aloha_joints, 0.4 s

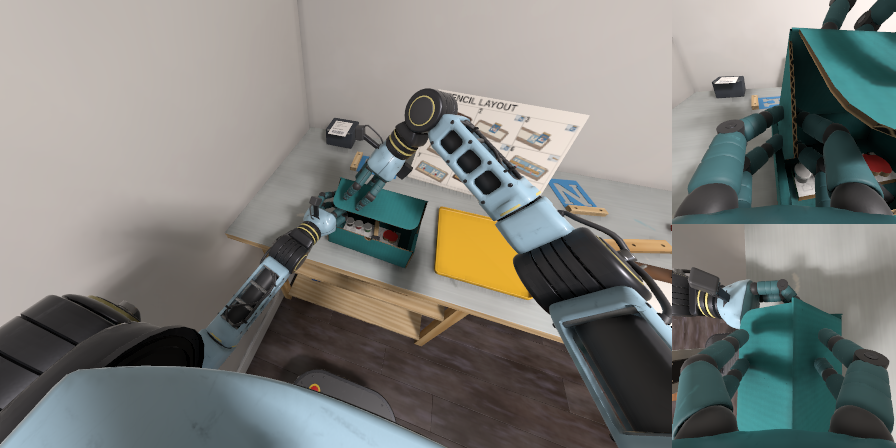R joints 76 1 -59 60 82 -88 58, 533 101 194, -6 47 -88, 99 -5 -10, 72, tips 19 -44 131, 19 43 131, -19 44 131, -19 -49 131. L joints -10 14 -13 117 -3 -17 104, 555 159 118, 97 -23 -6, -23 -97 0, 0, tips 18 7 130, 19 -6 130, -19 -6 130, -19 6 130. Torso joints 673. Base. Camera 126 25 567, 59 20 -78, 32 -95 0
[-0.182, 0.243, -0.218, 2.033, -0.056, -0.293, 1.823, 0.00, 0.018, 0.007, 0.130, 0.019, -0.006, 0.130, -0.019, -0.006, 0.130, -0.019, 0.006, 0.130, 1.326, 0.014, -1.032, 1.050, 1.425, -1.529, 1.014, 0.64, 0.019, -0.044, 0.131, 0.019, 0.043, 0.131, -0.019, 0.044, 0.131, -0.019, -0.049, 0.131, 0.673, 0.000, 0.000, 0.000]

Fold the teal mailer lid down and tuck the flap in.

[-0.180, 0.246, -0.219, 2.038, -0.052, -0.304, 1.825, 0.00, 0.018, -0.014, 0.118, 0.019, 0.021, 0.113, -0.019, 0.021, 0.112, -0.019, -0.026, 0.106, 1.317, -0.014, -1.036, 0.961, 1.420, -1.509, 0.954, 0.65, 0.019, -0.045, 0.131, 0.019, 0.044, 0.131, -0.019, 0.044, 0.131, -0.019, -0.045, 0.131, 0.673, 0.000, 0.000, 0.001]
